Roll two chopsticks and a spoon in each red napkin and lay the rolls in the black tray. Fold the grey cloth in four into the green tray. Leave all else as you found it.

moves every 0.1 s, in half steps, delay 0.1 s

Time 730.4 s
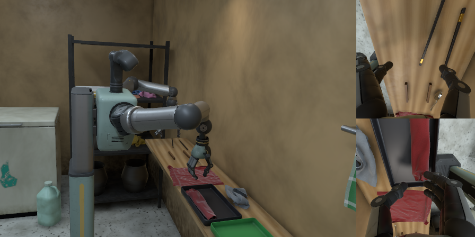C514 R536647581500600500405500469034t500473645i523525647m500525647r477525647e514564513 L494657764498600499597502524100t500561645i523399631m500444647r477398629e425569765

L503510512500504500500t500494500m500505500
L503510512499504502500t500496499m500505500
L501512512499504502500t500494499m500505500
L501512512500504500500t500492500m500505500
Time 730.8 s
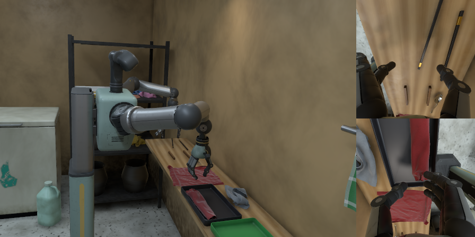C514 R536647581500600500405500469034t500473645i523525647m500525647r477525647e514564513 L495659766497600499598504521088t500556645i523399631m500450646r477398629e427570765

L503510512500504500500t500498500m500502500
L503510512499504502500t500498500i500500499m500508500r500503502
L503512512499504502500t500502500i500498498m500502500r500499500
L503512512500504500500t500498500m500504499
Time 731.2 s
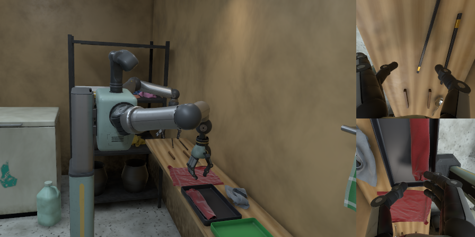C514 R536647581500600500405500469034t500473645i523525647m500525647r477525647e514564513 L496661769496600498598505518080t500553645i523401632m500455646r477399630e429570765

L503510512500504500500t500494500m500505495
L503510512500504500500t500491497m500506493
L501512512499504502500t500489492m500504493
L501512512499504502500t500494497i500498498m500501500r500501501
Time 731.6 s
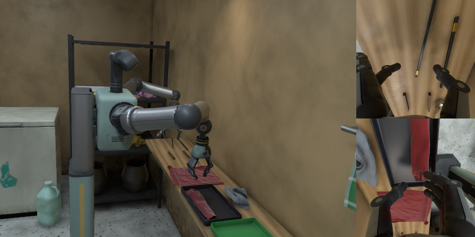C514 R536647581500600500405500469034t500473645i523525647m500525647r477525647e514564513 L497664772495600498599505515065t500544642i523400631m500462640r477397629e431570764

L503510512500504500500t500495502i500501500m500509496r500505504
L503510512500504500500t500497497i500497498m500503496r500500501
L501510512t500496493m500502494r500499499
L501510512501504503500t500496490m500501493
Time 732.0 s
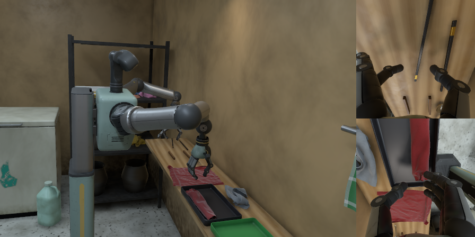C514 R536647581500600500405500469034t500473645i523525647m500525647r477525647e514564513 L497666775494600498599506513054t500538639i523401632m500467636r477399630e433571764

L501510512t500494490m500503495
L502510510500504500500t500492493m500504497
L502508510t500492496m500504499
L500508509500502500500t500494499m500505500
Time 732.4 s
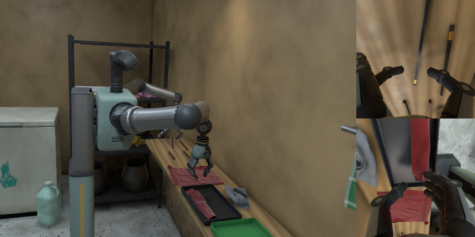C514 R536647581500600500405500469034t500473645i523525647m500525647r477525647e514564513 L498668777493600498599507510044t500531629i523399631m500470631r477398629e435571763

L501508507499502502500t500495501m500505500
L501508507499504502500t500494501m500505500
L501508507t500496501m500505500
L501506507500502500500m500505500
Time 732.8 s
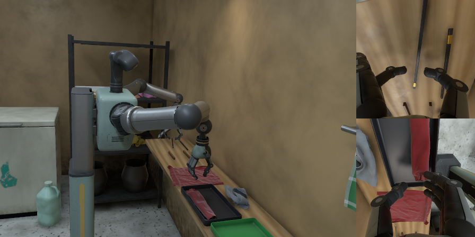C514 R536647581500600500405500469034t500473645i523525647m500525647r477525647e514564513 L499669779492600497599508507031t500525629i523399631m500476631r477398629e438572763

L501506507t500498500m500505500
L500506504500502500500t500498500m500505500
L499504502t500497500
Lt500496500
